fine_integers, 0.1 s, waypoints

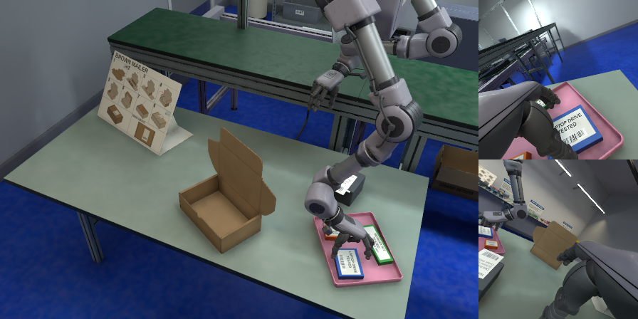R 114 -74 242, 7 36 -93, 34 87 36, 96, tips 15 -12 123, 26 105 124, 5 106 125, -11 40 66, -27 38 60. L -166 361 53, -14 15 -98, 87 50 -4, 87, tips 15 4 125, 25 -97 126, 5 -98 125, -11 -40 66, -27 -37 60. Base. Camera -235 1233 1112, 35 -67 -65, -88 -48 1
11352,-7442,24153,5501,30294,5876,9600,1464,-1196,12306,2591,10533,12447,500,10630,12509,-1132,4031,6628,-2704,3763,5994,-16575,36091,5279,-14772,-25432,-939,8716,1492,447,12479,2512,-9730,12555,500,-9808,12541,-1131,-4019,6605,-2698,-3735,5971,0,0,0

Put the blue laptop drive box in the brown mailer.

11343,-7429,24153,5549,30283,5868,9600,1476,-1133,12343,2555,10557,12450,500,10648,12507,-1114,4010,6653,-2682,3701,5973,-16568,35933,2802,-14709,-25423,-914,8805,1501,427,12456,2511,-9821,12557,500,-9761,12541,-1129,-4020,6596,-2671,-3741,5963,-23,-14,-3
